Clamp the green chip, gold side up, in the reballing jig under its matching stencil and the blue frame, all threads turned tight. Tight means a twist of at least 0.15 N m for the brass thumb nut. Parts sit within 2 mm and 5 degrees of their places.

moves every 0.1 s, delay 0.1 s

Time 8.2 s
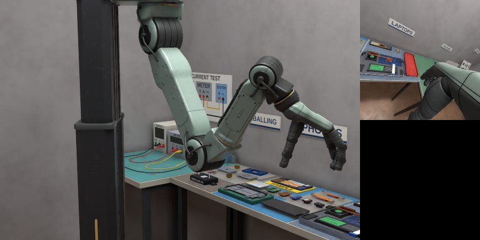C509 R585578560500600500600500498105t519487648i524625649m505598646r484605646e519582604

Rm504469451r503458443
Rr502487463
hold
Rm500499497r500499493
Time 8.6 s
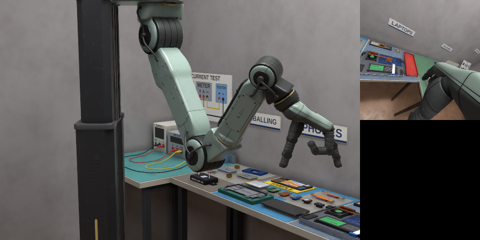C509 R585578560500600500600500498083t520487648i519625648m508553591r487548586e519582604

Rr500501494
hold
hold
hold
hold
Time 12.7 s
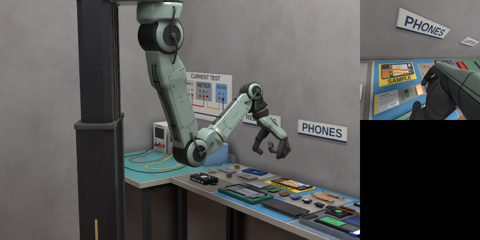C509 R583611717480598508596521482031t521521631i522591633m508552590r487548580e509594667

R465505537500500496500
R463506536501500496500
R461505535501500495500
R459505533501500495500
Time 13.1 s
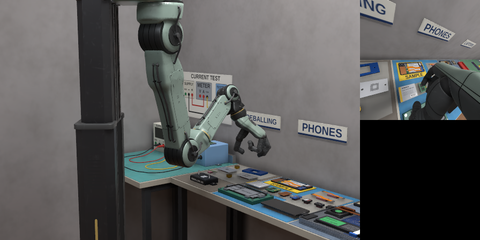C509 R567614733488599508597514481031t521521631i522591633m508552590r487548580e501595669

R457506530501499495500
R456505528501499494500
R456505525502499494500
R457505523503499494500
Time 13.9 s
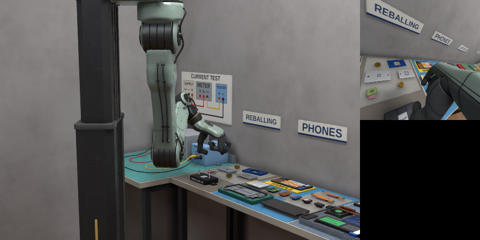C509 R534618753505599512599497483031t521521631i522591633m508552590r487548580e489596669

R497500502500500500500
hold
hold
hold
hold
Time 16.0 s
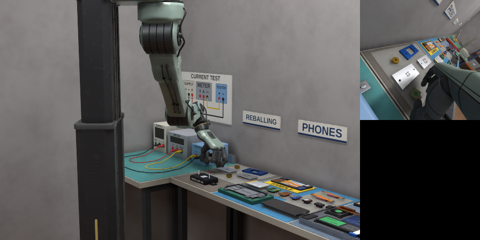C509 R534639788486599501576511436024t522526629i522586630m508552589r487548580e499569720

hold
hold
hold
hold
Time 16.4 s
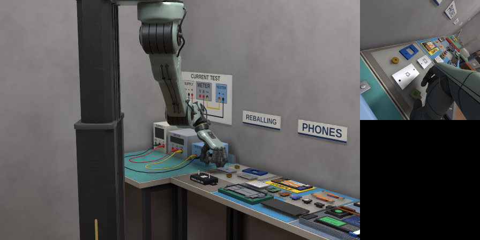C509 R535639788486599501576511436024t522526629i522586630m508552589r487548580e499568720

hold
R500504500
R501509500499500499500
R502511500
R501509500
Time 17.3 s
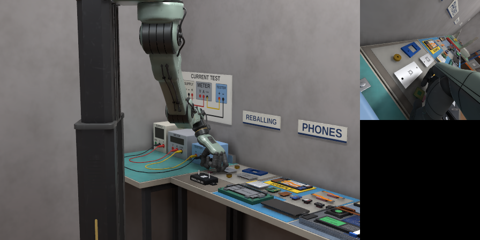C509 R535645788487599500576510436024t522526629i522586630m508552589r487548580e500566722

hold
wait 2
Rt500504500i500497500
Rt500505500i500495501
hold
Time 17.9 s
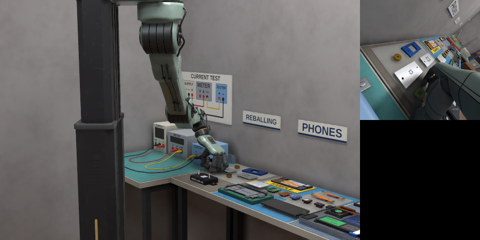C509 R535645788487599501576510436023t522527629i522586630m508552589r487548580e500566721

Rt500503500i501495500
Ri501494500
Ri501494500
Rt500502500i500495500
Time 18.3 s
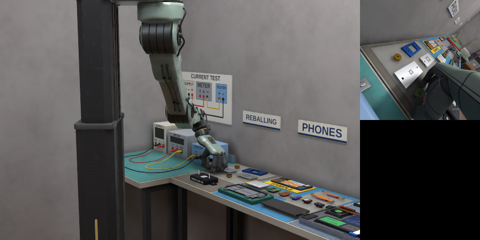C509 R535645788487599501576510436015t522532629i523579631m508552589r487548580e500567721

Rt500503500i500494500
Rt500500499i500499499
Rt501502498i501497498m500500498r500500498
Rt501503498i501496497m500500496r500500496
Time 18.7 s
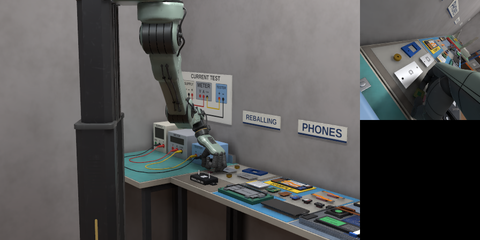C509 R535645788487599501576510436012t522532629i523575632m508552589r487548580e500566721

Rt500504499
Rm500500496r500500496
Rm500500496r500500497
Rm500500496r500500497
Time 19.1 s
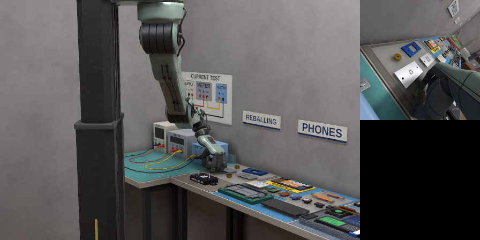C509 R535645788487599501576510436012t523533630i524576631m508553585r487548575e500567721

Rm500500496r500501497
hold
R500498500m500501497r500501498
R500494500
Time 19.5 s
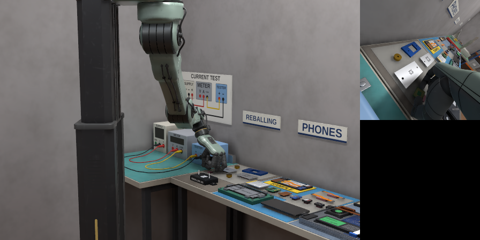C509 R535645788487599501576510436012t523533630i524576631m508553580r487549571e500566721

R500489499501498499500r500501498
R499485496502493499500
R498484493503489499500
R497484490503487499500
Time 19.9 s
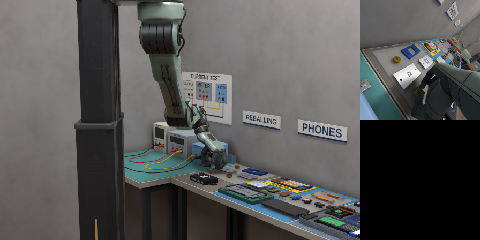C509 R535640788488599502579510440012t523533630i524576631m508554578r487550569e499571717

R496485489504485499500
R495487487504484499500
R495489485504483498500
R495491484504483498500
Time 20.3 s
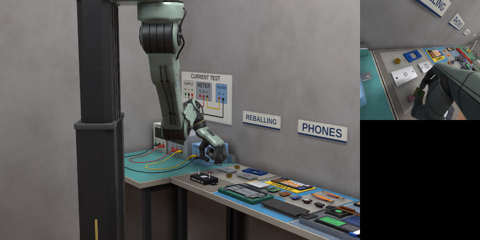C509 R534634783489599505591512459012t523533630i524576631m508554578r487550569e495582704

R495493483504483499500
R495495483505483499500
R495496483505483499500
R495498482504483499500
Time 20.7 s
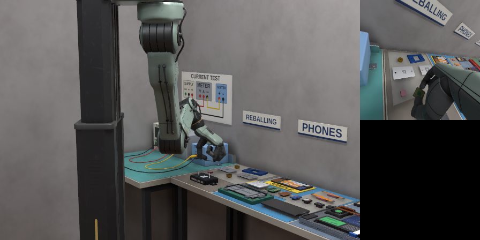C509 R531630776489599509598512486012t523533630i524576631m508554578r487550569e492590688

R495499482504483498500
R495501483505483498500
R495503483505484499500
R495504483504484499500
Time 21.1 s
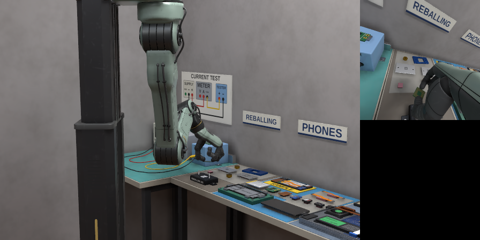C509 R529630768489599513599510513012t523533630i524576631m508554578r487550569e490596672

R495505483504483499500
R495507484505483499500
R496510484505484499500
R496513485505483499500
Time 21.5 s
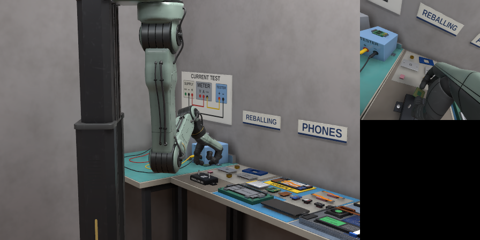C509 R527632761486598516592506539012t523533630i524576631m508554578r487550569e487598656

R496514487505484499500
R497513490504487499500
R498512493503490499500
R499508496502494499500
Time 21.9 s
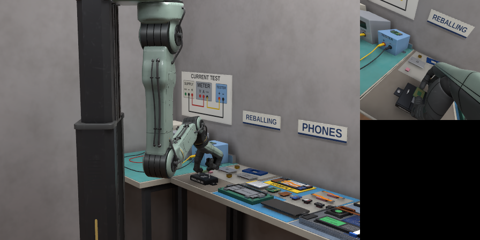C509 R525638755484597519580502560012t523533630i524576631m508554578r487550569e484598643

R500505498
R500502500501499500500
hold
hold
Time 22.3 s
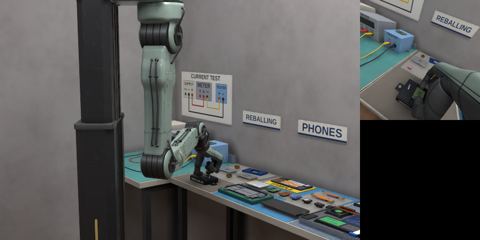C509 R525640754483597520576500565012t523533630i524576631m508554578r487550569e482598641

Rt499503497i501495498
hold
hold
R500500499
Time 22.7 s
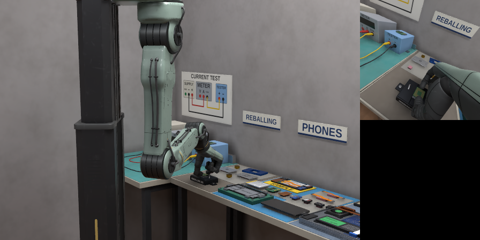C509 R525640754483597520576500565012t522534629i524576631m508554578r487550569e482598641

R500501499
R500502499
R500503500
R500503500
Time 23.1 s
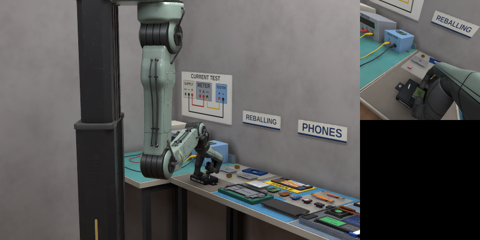C509 R525641754483597520576499565012t522534629i524576631m508554578r487550569e482598640

R500502500
hold
hold
hold
R500501499499501500500
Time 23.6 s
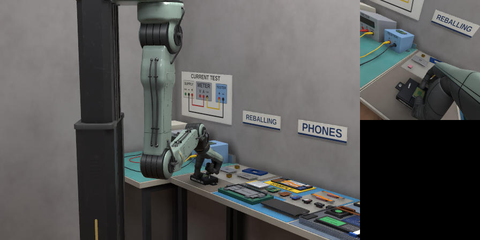C509 R525641754483597520576499565012t522534629i524576631m508554578r487550569e482598640

R499501499499502500500
hold
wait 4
Rt500501499i500497499
Rt500499500i500499500
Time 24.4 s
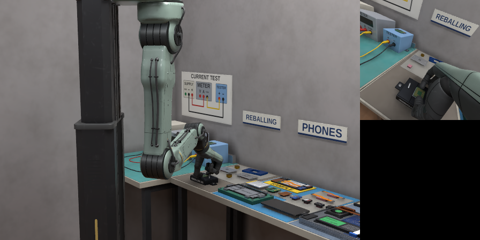C509 R525641754484597520577500563012t522534629i524576631m508554578r487550569e482598640

Ri500501500
Rt500499500
Rt500499500i500502500
Rt500498500i500503500
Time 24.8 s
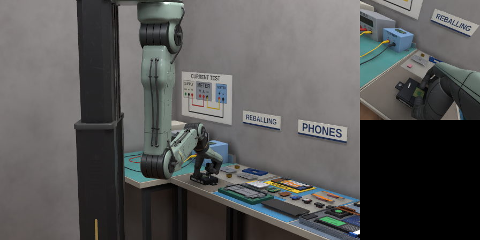C509 R525641754484597520577500563013t522533628i524577631m508554578r487550569e482598640

R500501500t500494500i499507500m500500501r500500501
Rt500491502i498510500m500499505r500499505
Rt500492501i498509500m500500507r500499506
Ri499507500m500500507r500499507
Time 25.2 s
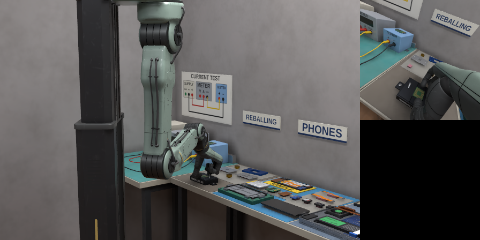C509 R525641754484597520577500563023t522527629i523585630m508553581r487550572e482598640

Rt500499500i500501500m500500507r500499507
Rt500501500i500498500r500499504
Rt500504499i501495499m500500499r500500499
Rm500500496r500500496
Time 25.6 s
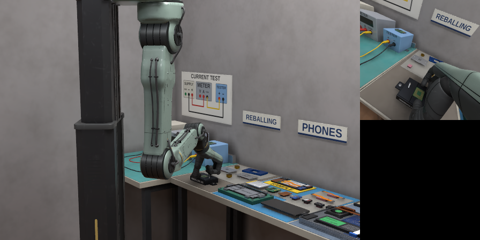C509 R525641754484597520577500563026t523525629i522586630m508553589r487548579e482598640

Rt500504500i500497500
R500498500t500503500i500498500m500500496r500500497
R500493500t500503500i500498500m500500496r500500497
R503486501501501497500t500501501i500500501m500500498
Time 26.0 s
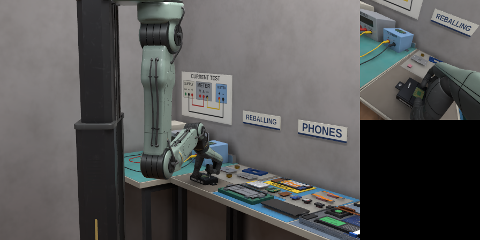C509 R525641753484597520577500563019t523530628i523582629m508553584r487549575e482598640

R508480502503503492500t499496504i499505504m500499502r500500502
R518478505504505487500t497490506i498510506m500500506r500500506
R529479508504506485500t496489506i498510506m500500507r500500506
R538483511503505487500
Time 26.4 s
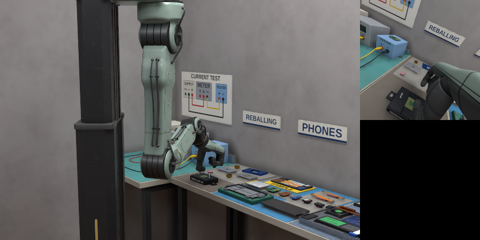C509 R531632755499597525580486559028t521524633i521589635m508552587r487548578e483598640

R545490512502504490500t498497502
R549497513501503495500
R551504513500502500500
R549510512499500506500t502500500
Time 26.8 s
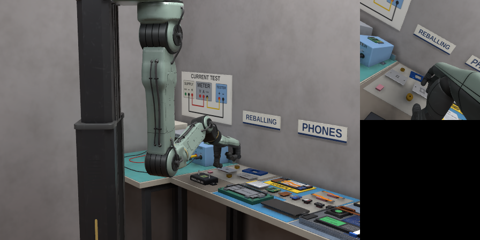C509 R552629761511596527581476554035t518519636i521593637m508552590r487548580e486599648

R544517511497499512500
R534519508497498514500
R523518505497498513500
R513514503498498510500
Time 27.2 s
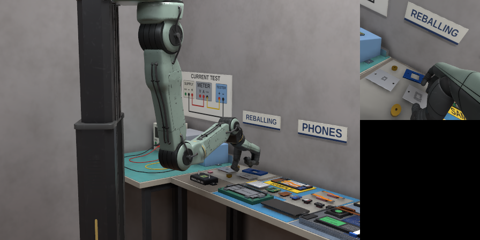C509 R568636766493597523582493556035t520519636i521593637m508552590r487548580e497597663

R507508501499499506500
R503504500
hold
R500500500500500500500
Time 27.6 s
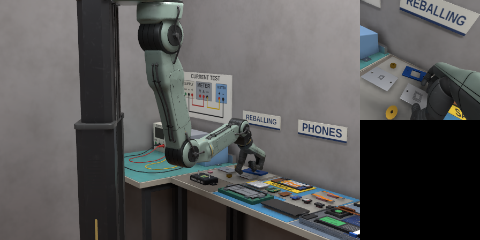C509 R571640766485597521582500558035t520519636i521593637m508552590r487548580e502595668

hold
R500500500
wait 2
R499504500
R499508500
R500509500
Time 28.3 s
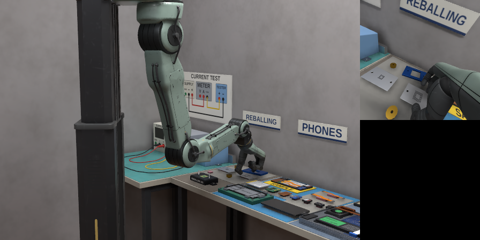C509 R571640766485597521582500558035t520519636i521593637m508552590r487548580e502595668

R500508500
R500506500
R500504500
R500502500
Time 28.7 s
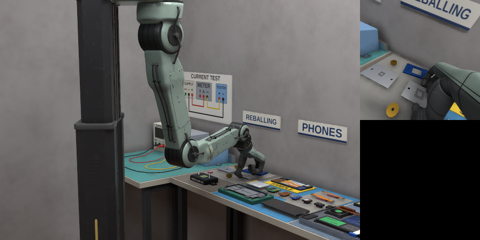C509 R571644766485597521582501558035t520519636i521593637m508552590r487548580e502595668

hold
R500502500
hold
Rt500500499
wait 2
Ri500501500
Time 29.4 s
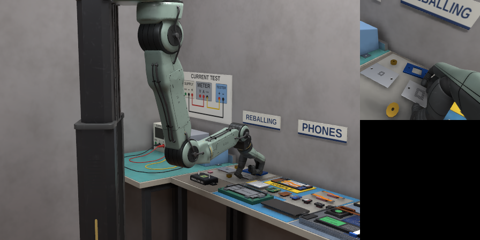C509 R571644766485597521582500558035t520519635i521593637m508552590r487548580e502595668

Rt500502497i500499497
Rt501505494i501496493
hold
Rt501504497i501496497
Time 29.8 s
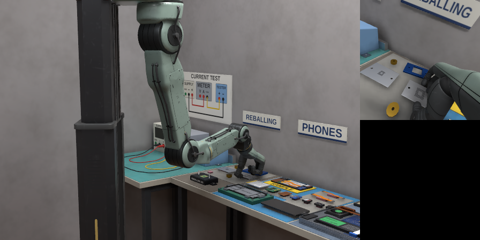C509 R571645766485597521582500558030t521522630i522590632m508552590r487548580e502595668

Rt501503499i501496500
Rt500498503i500499500
Rt499501502i500497499m500500498r500500498
Ri500497498m500499496r500500496
